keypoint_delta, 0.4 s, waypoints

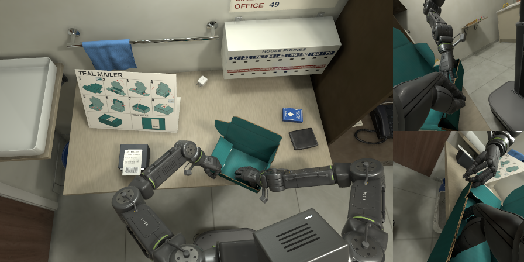R 210 1236 282, 4 100 -2, -85 4 52, 81, tips 14 -6 104, 18 89 104, 3 91 105, -11 90 102, -23 87 86. L 62 1182 294, 8 95 -31, -100 8 -1, 0, tips 12 -36 104, 18 -43 106, 3 -43 104, -15 -60 107, -20 -44 91. Base. Camera 2052, -1 92 39, 100 1 0

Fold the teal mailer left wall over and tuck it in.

R495502511529489503516509475t499491496i500500500m499486503r500500500l500502500 L500499483510501500510501506t501496499i500504499m500500500r504518496l497500500 B500500500
